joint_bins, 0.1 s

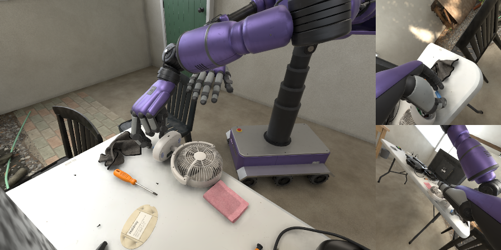R joints 70 1 -84 93 44 -44 26, 589 373 94, 10 31 -95, 29 90 32, 52, tips 97 182 130, 47 251 169, 7 268 178, -31 253 170, -70 215 149. L joints 97 48 -113 91 51 -76 88, 860 558 34, -11 18 -98, -81 -59 -2, 38, tips 26 -50 217, 42 -109 220, 11 -121 219, -18 -73 103, -39 -72 94. Torso joints 402. Camera 729 1209 566, -1 -81 -58, -100 3 -2

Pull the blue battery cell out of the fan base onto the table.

128 128 128 128 128 128 128 78 128 128 128 128 128 128 128 128 128 128 128 128 128 128 128 128 128 128 128 128 128 128 94 128 128 128 128 127 128 128 128 128 128 127 129 128 127 127 128
